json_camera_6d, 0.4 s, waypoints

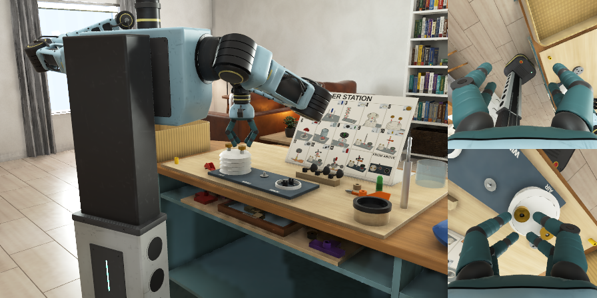R 63 -24 1381, 2 97 24, -99 -1 10, 32, tips 19 -24 131, 19 24 131, -19 14 128, -19 -14 128. L -354 -248 1500, 2 97 24, 94 -10 32, 94, tips 19 55 131, 19 -55 131, -19 -55 131, -19 55 131. Base. Camera 1292, -2 -97 -23
{"right": {"position": [0.063, -0.024, 1.381], "rotation": [-0.099, 0.240, -0.966, -0.995, -0.006, 0.101], "gripper": 0.032, "thumb": [0.019, -0.024, 0.131], "index": [0.019, 0.024, 0.131], "middle": [-0.019, 0.014, 0.128], "ring": [-0.019, -0.014, 0.128]}, "left": {"position": [-0.354, -0.248, 1.500], "rotation": [-0.331, -0.217, 0.918, 0.943, -0.098, 0.317], "gripper": 0.094, "thumb": [0.019, 0.055, 0.131], "index": [0.019, -0.055, 0.131], "middle": [-0.019, -0.055, 0.131], "ring": [-0.019, 0.055, 0.131]}, "base": [0.000, 0.000, 0.000]}

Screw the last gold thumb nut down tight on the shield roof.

{"right": {"position": [0.045, -0.026, 1.372], "rotation": [0.835, 0.117, -0.537, -0.549, 0.207, -0.810], "gripper": 0.032, "thumb": [0.019, -0.025, 0.131], "index": [0.019, 0.025, 0.131], "middle": [-0.019, 0.023, 0.130], "ring": [-0.019, -0.024, 0.131]}, "left": {"position": [-0.354, -0.248, 1.500], "rotation": [-0.331, -0.217, 0.918, 0.943, -0.097, 0.317], "gripper": 0.095, "thumb": [0.019, 0.056, 0.131], "index": [0.019, -0.055, 0.130], "middle": [-0.019, -0.055, 0.131], "ring": [-0.019, 0.055, 0.131]}, "base": [0.000, 0.000, 0.000]}
